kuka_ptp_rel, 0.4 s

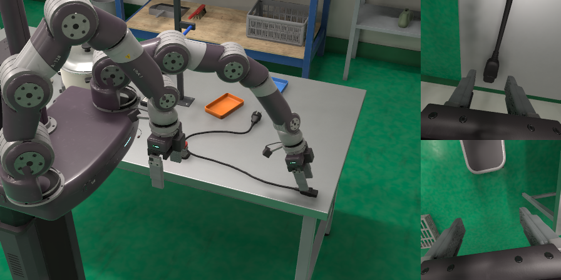R joints -43 11 18 119 0 31 43, 286 23 1130, 0 0 -100, 0 100 0, 94. L joints 28 80 13 56 35 16 -60, 565 424 852, 35 1 -94, -2 100 0, 51. Torso joints 866. Base. Camera 768 -925 2028, -29 74 -61, 93 36 0

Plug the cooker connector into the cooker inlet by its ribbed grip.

R: PTP_REL {A1 0.03, A2 -0.04, A3 0.03, A4 0.06, A5 0.01, A6 -0.06, A7 -0.04}
L: PTP_REL {A1 0.67, A2 5.02, A3 0.31, A4 -5.17, A5 2.05, A6 0.83, A7 -3.15}
